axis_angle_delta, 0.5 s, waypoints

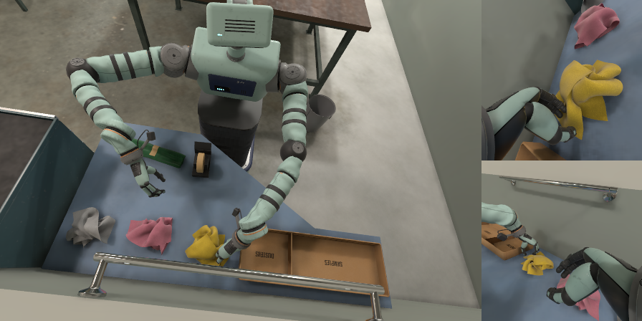R 595 -175 169, 2 57 -82, 98 16 14, 29, tips 13 19 104, 18 60 105, 3 60 105. L 761 71 23, 4 5 -100, -74 67 1, 27, tips 13 -20 104, 18 -60 105, 3 -60 105. Base. Camera 810 32 875, -44 5 -90, -11 99 11

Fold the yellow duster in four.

right position: -0.2 -0.2 0.3; rotation: 0.95 0.06 0.31 1.2; gripper: 2.9; thumb: 0.0 0.0 0.0; index: 0.0 0.0 0.0; middle: 0.0 0.0 0.0
left position: 0.1 0.0 -0.4; rotation: 0.39 -0.92 0.08 0.3; gripper: 2.8; thumb: 0.0 0.0 0.0; index: 0.0 -0.1 0.0; middle: 0.0 0.0 0.0
base: 0.0 0.0 0.0
